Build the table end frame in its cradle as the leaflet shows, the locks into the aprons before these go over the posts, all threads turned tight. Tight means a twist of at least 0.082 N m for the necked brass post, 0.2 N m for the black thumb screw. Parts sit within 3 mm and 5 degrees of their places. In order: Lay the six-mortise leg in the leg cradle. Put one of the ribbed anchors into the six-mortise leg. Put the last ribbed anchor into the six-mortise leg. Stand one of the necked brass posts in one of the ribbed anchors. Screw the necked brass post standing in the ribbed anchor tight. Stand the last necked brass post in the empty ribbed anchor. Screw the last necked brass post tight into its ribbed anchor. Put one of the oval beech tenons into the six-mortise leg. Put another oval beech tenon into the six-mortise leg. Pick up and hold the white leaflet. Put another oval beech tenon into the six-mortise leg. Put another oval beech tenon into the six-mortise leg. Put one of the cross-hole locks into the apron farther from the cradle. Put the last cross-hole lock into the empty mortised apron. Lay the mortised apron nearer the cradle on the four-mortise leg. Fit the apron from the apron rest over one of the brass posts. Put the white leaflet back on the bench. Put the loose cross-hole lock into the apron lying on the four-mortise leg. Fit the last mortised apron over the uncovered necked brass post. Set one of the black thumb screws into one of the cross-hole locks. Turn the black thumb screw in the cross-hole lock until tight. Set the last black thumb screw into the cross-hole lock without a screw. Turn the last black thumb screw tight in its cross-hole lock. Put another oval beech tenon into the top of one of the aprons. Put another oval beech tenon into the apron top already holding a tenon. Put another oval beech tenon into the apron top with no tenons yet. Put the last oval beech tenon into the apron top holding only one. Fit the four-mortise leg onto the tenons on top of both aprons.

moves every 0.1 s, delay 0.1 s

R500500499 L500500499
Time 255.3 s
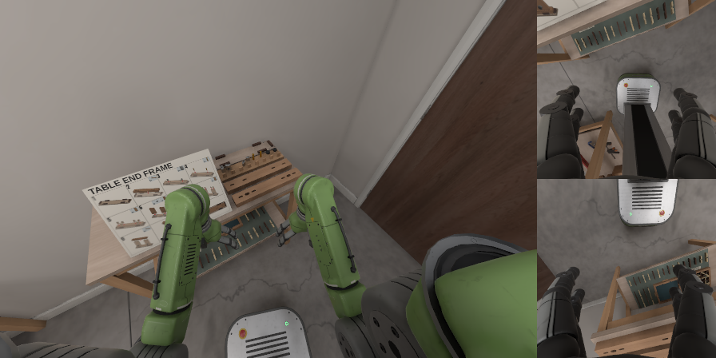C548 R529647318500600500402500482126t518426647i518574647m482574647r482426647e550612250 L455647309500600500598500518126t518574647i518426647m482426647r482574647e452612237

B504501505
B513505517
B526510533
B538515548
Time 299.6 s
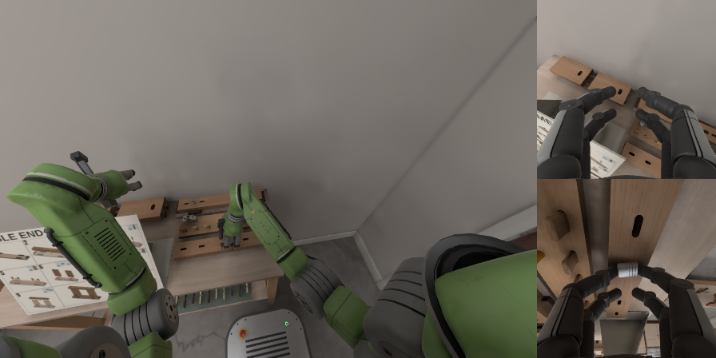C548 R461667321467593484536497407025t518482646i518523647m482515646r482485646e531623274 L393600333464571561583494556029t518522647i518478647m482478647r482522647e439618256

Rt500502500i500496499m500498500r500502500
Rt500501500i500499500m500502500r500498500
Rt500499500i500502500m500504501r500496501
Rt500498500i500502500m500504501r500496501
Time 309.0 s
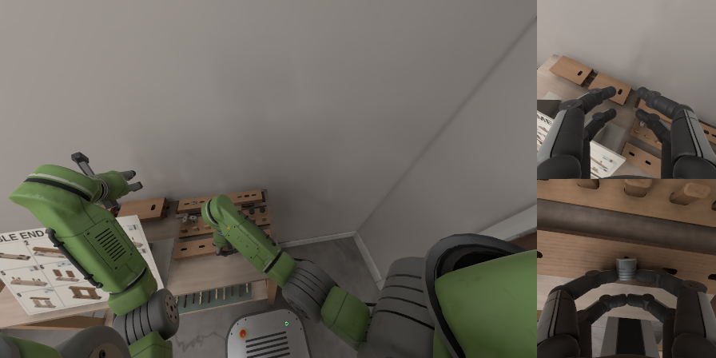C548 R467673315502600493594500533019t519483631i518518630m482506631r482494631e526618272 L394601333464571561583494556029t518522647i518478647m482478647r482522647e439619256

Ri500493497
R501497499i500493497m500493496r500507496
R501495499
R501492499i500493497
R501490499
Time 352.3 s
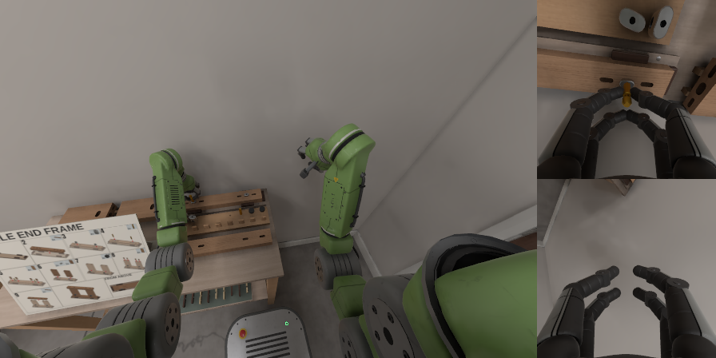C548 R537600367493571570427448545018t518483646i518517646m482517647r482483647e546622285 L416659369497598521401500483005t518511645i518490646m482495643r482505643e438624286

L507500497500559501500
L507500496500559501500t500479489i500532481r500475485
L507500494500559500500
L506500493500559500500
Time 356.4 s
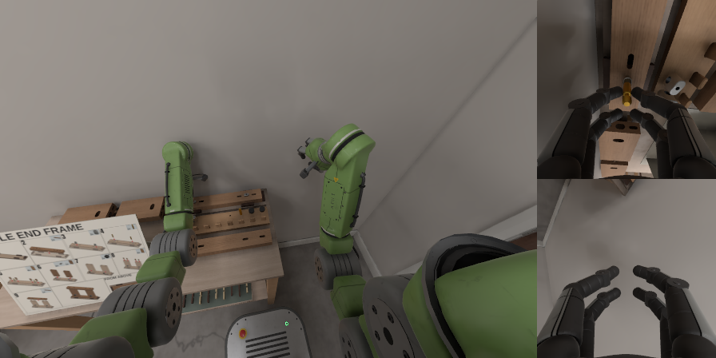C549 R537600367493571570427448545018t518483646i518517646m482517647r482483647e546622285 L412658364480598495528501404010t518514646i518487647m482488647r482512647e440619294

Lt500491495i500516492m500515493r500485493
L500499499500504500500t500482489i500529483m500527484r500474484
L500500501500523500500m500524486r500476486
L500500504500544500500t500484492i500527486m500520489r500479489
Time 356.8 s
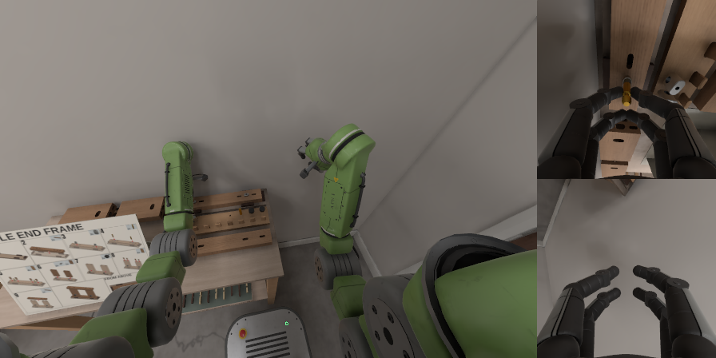C549 R537600367493571570427448545018t518483646i518517646m482517647r482483647e546622285 L412658364480598495526501404006t518511646i518489646m482495644r482506644e440619294

L501499505500556500500t500480490i500531483m500525485r500475486
L503499505500559500500t500478488i500534480m500528482r500472482
L504500504500559500500r500472482
L505500504500559500500t500479489i500533480m500527483r500473483
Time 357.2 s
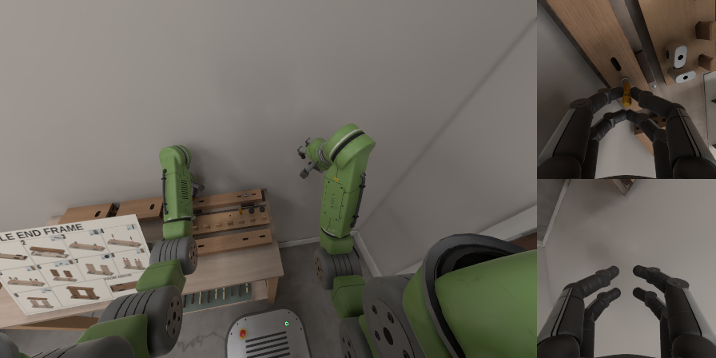C549 R537600367493571570427448545018t518483646i518517646m482517647r482483647e546622285 L413659366481598509457500410005t518511645i518490646m482495644r482505644e440622289

L506499502500559500500i500532481m500526484r500474484
L507499501500559500500
L507500500501559501500t500480490i500531482m500525485r500475485
L507499498501559500500
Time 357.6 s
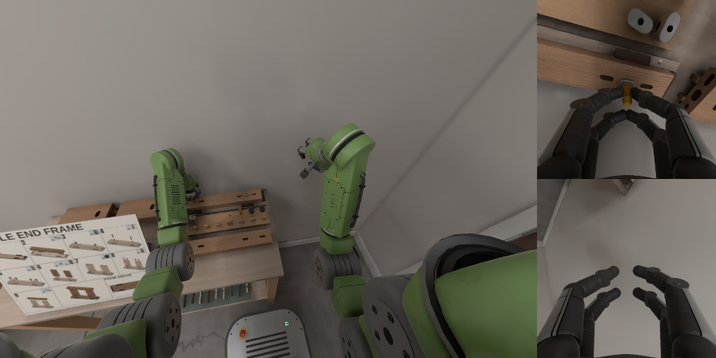C549 R537600367493571570427448545018t518483646i518517646m482517647r482483647e546622285 L415659369494598520404500472005t518511645i518490646m482495644r482505644e438624286

L507499497500559500500
L507500496500559501500t500480490i500530483r500476485
L506500494500559501500i500529484m500524486r500476486
L505500493500560500500t500481490r500477486
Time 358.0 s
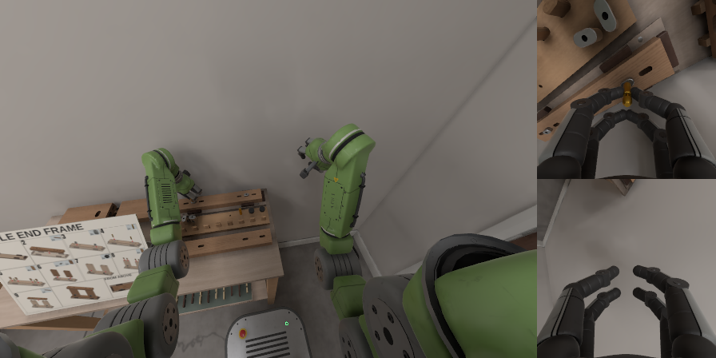C548 R537600367493571570427448545018t518483646i518517646m482517647r482483647e546622285 L419659368511598518415499553005t518511646i518490646m482495644r482505644e435621287

L504500492500560500500i500528484m500523486e493484514
L503500492500555500500i500528485m500523487r500477487e495485514
L501500495500536500500
L501499497
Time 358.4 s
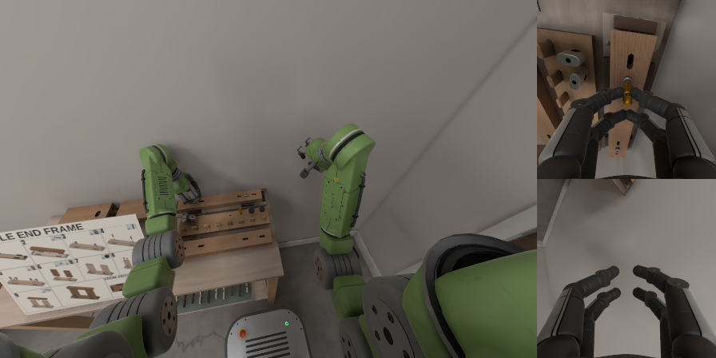C549 R537600367493571570427448545018t518483646i518517646m482517647r482483647e546622285 L420659365520598504481499598005t518511646i518490646m482495644r482505644e432615291

hold
hold
L501499499500498500500t500486494i500521490m500518491r500483491
L500498500500497500500t500495498i500508497m500506497r500494497
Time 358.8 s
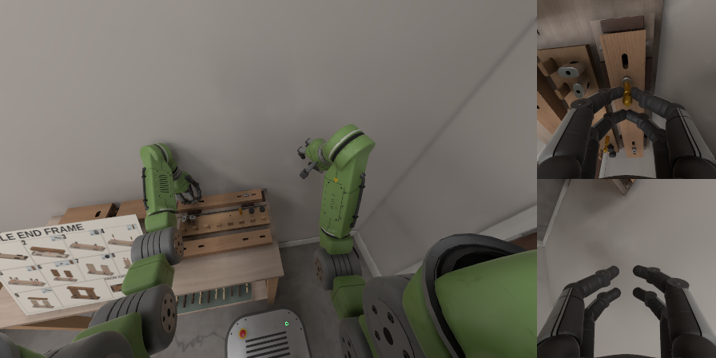C549 R537600367493571570427448545018t518483646i518517646m482517647r482483647e546622285 L421659365521598502494500600005t518511646i518490646m482495644r482505644e432614292

L500498500501495500500t500501500i500499500m500499500r500501500
L500498500501489500500t500501500m500499500r500501500
L500498502500472500500t500502500i500499500m500499500r500501500
L498499505500454500500t500502500i500498500m500498500r500502500
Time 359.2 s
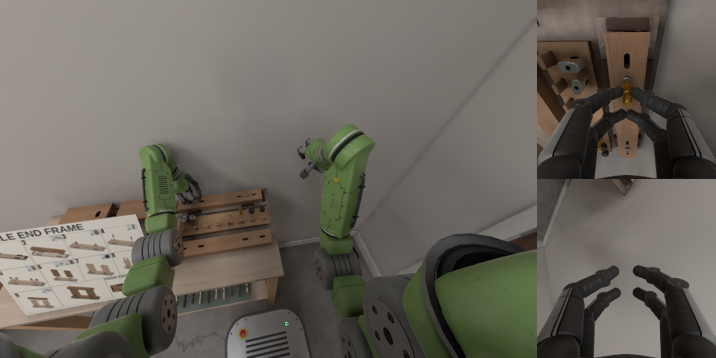C549 R537600367493571570427448545018t518483646i518517646m482517647r482483647e546622285 L420659365521598505481499598009t518514646i518488647m482493645r482507645e432615291

L497499505500445500500t500505500i500494500m500493500r500506500
L496499504500443500500i500494499m500491501r500509501
L495499503500442500500t500502500m500492501r500508501
L495500502500442499500t500501500i500498500m500494501r500506501
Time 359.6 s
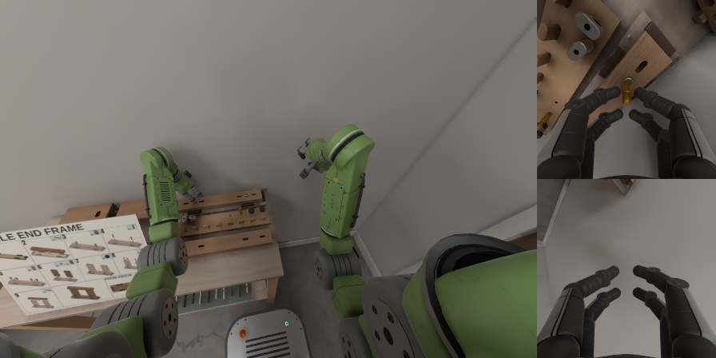C548 R537600367493571570427448545018t518483646i518517646m482517647r482483647e546622285 L419659368512598517418500557019t518518646i518483646m482486645r482513645e434621288

L494499501501442499500
L493499500501442500500m500498501r500502501
L493499498500443500500
L494499496500443500500
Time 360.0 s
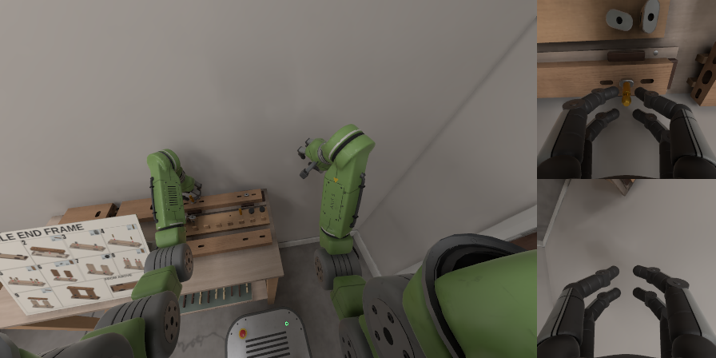C548 R537600367493571570427448545018t518483646i518517646m482517647r482483647e546622285 L415659369496598521402500479021t518518646i518481646m482482646r482518646e437625286

L495499495500442500500
L496499495500442499500
L496499494500442499500
L497499493500443500500
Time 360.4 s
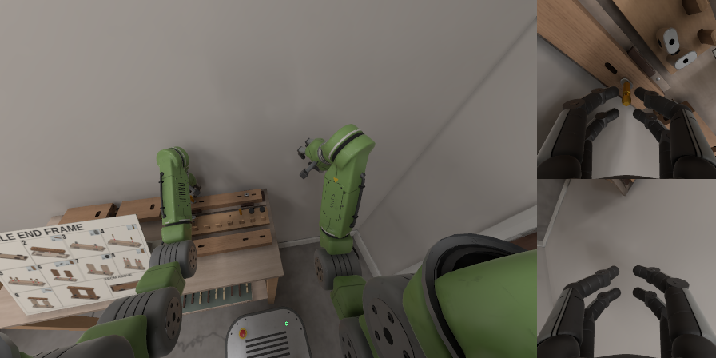C548 R537600367493571570427448545018t518483646i518517646m482517647r482483647e546622285 L413659367482598511449501414021t518519646i518482646m482482647r482518647e439624288

L499499492500443500500
L500500492500446500500
L501499494500465500500
hold
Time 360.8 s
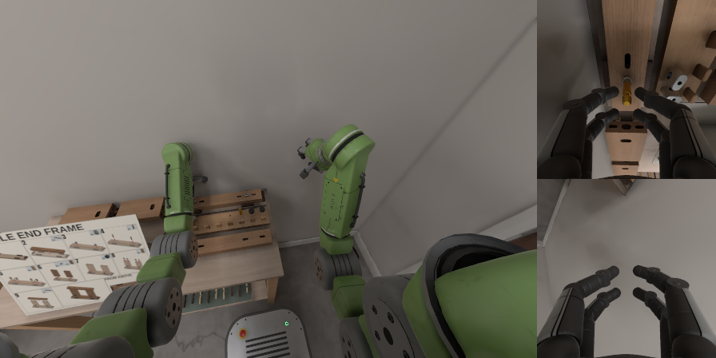C549 R537600367493571570427448545018t518483646i518517646m482517647r482483647e546622285 L412659364479598496524501403021t518519646i518482646m482482647r482518647e440620293

hold
hold
L500499499t500498500i500502500m500503500r500497500
Lt500496500i500505500m500505500r500495500
L500500499m500505500r500495500
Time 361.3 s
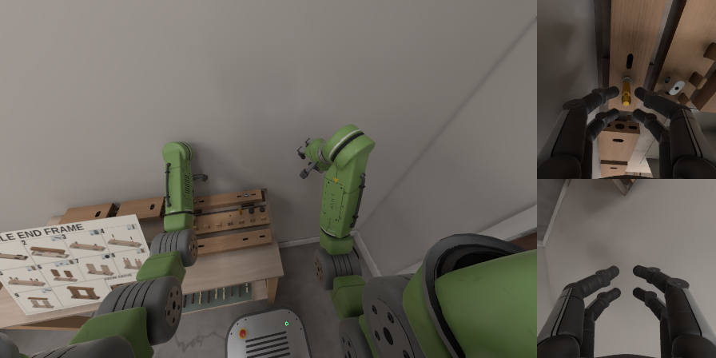C548 R537600367493571570427448545018t518483646i518517646m482517647r482483647e546622285 L412659364480598495528501404019t518518646i518482646m482483647r482517647e440619294

L500500499t500496500i500505500m500505500r500495500
Lt500496500i500505500m500505500r500495500
Lt500496500
Lt501500500i500501499m500502499r500498499
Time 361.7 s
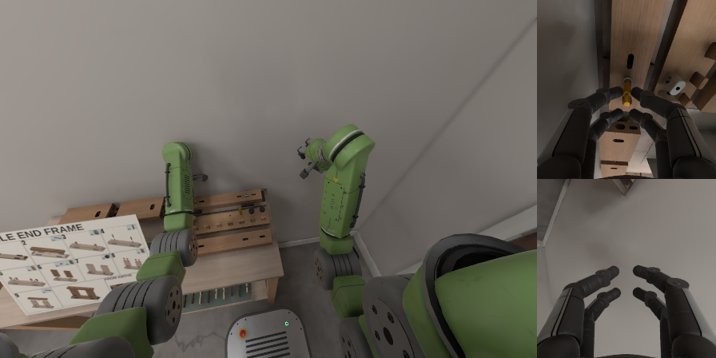C549 R537600367493571570427448545018t518483646i518517646m482517647r482483647e546622285 L412659364480598495528501404010t518513646i518487647m482489647r482511647e440619294

Lt500490495i500516492m500515492r500485492
L500499499500503500500t500481490i500529484m500527484r500473484
L500500502500523500500t500478488i500532481m500529482r500471482
L500500504500545500500t500478488i500533480m500528482r500472482
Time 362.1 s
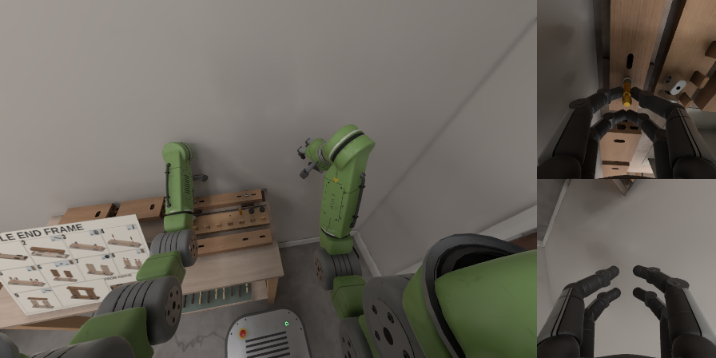C549 R537600367493571570427448545018t518483646i518517646m482517647r482483647e546622285 L412659364480598496524500403006t519511645i518490646m482495644r482505644e440619294

L501500505500557500500
L503500505500559500500
L504500504500559500500
L505500504500559500500
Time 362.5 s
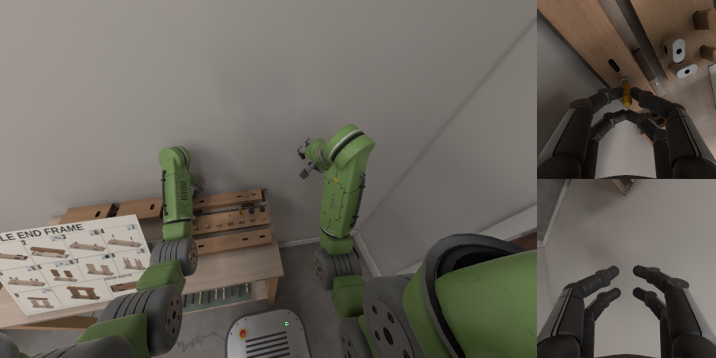C549 R537600367493571570427448545018t518483646i518517646m482517647r482483647e546622285 L413659367482598511447500415005t519511645i518490645m482495644r482505644e440623289

L506500502500559500500
L507500501501559500500
L507500500501559500500
L507500498500559500500
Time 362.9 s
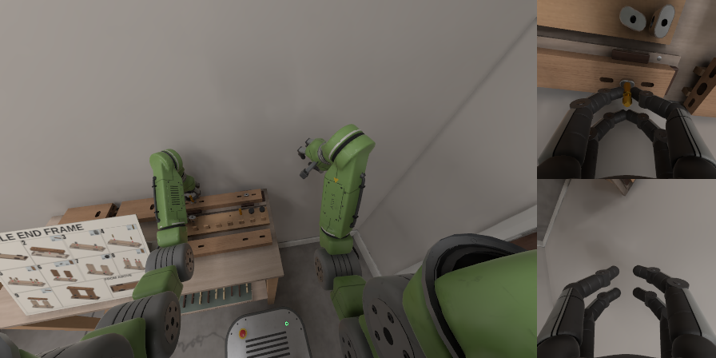C549 R537600367493571570427448545018t518483646i518517646m482517647r482483647e546622285 L416659369496598521402500482005t519511645i518490645m482495644r482505644e438625286

L507500497500559501500
L506500496500559501500
L505500494500559500500
L505500493500560500500
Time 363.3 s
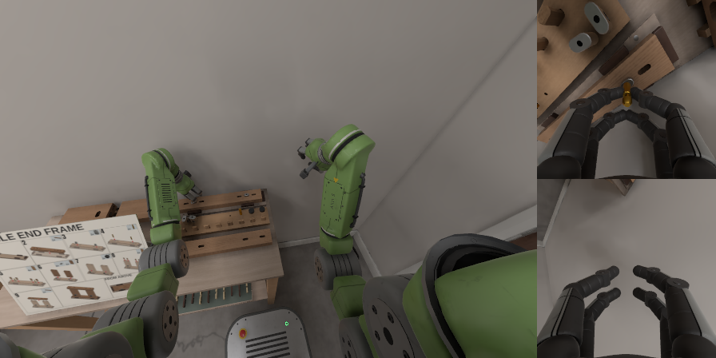C548 R537600367493571570427448545018t518483646i518517646m482517647r482483647e546622285 L419659368512598517421499562005t519511645i518490645m482495644r482505644e435622287

L503500492500560500500
L502500492500555500500
L501500495500535500500
L501500497500514500500
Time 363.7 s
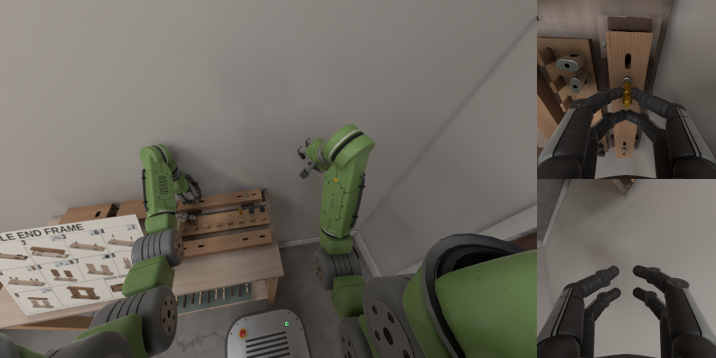C548 R537600367493571570427448545018t518483646i518517646m482517647r482483647e546622285 L420659365521598503489500599005t519511645i518490645m482495644r482505644e432615291

L500500498501503500500
L500500499
hold
Lt500483492i501525487m500521488r500479488
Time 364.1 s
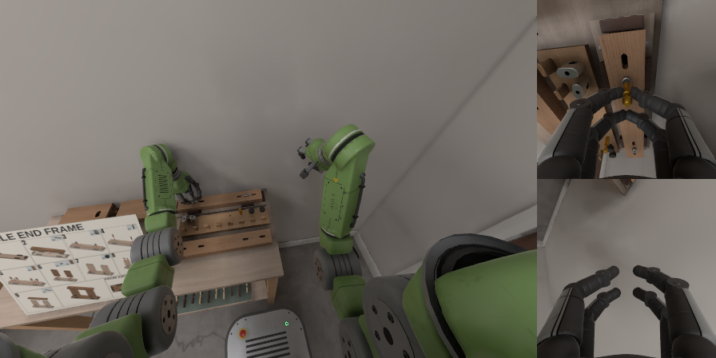C548 R537600367493571570427448545018t518483646i518517646m482517647r482483647e546622285 L420659365521598502494499600005t519511645i518490645m482495644r482505644e432614292

L500499499500498500500t500494498i500509497m500508497r500492497
L500498500500497500500t500501500i500499500m500499500r500501500
L500498500500494500500t500501500m500499500
L500499500500489500500t500502499i500499499m500499499r500501499
L499499502500472500500t500502499i500499499m500498499r500502499
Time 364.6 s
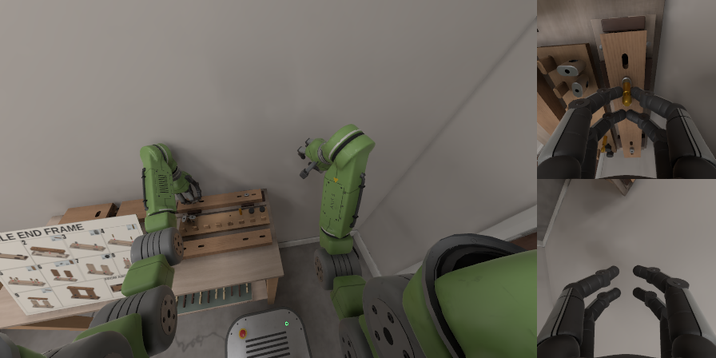C548 R537600367493571570427448545018t518483646i518517646m482517647r482483647e546622285 L420659365521598503490499599009t519513646i518488646m482493644r482507644e432614292

L498499504500455500500t500504500i500497500m500497500r500503500
L497499505500445500500t500503500i500497500
L496499504500443500500t500501500i500497500m500497500r500503500
L495499503500442499500t500500501i500497501m500494502r500506502
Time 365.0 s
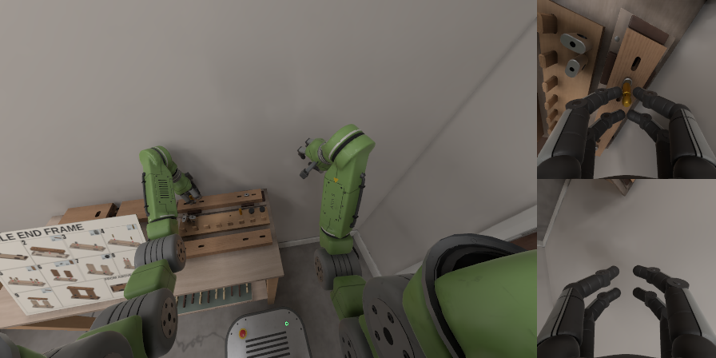C549 R537600367493571570427448545018t518483646i518517646m482517647r482483647e546622285 L419659367516598513439499579015t519516645i518485646m482491644r482509644e433619289

L495499502501442499500t500501501m500493502r500507502
L494499501500442500500i500498501m500494502r500507502
L494499500500443500500t500502500m500496501
L494499498500443500500
